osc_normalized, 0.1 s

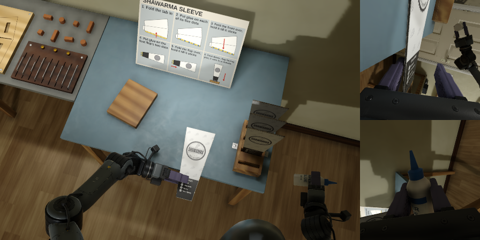R 411 -406 914, 78 -32 -54, -60 -14 -78, 39. L 444 48 803, -27 -93 -26, -8 -25 97, 60. Base. Camera 205 60 2091, 35 -1 -94, -3 -100 0

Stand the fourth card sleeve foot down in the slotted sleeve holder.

[0.000, 0.000, 0.000, 0.000, 0.000, 0.000, 0.98, 0.000, 0.000, 0.000, 0.000, 0.000, 0.000, 0.58, 0.000, 0.000, 0.000]
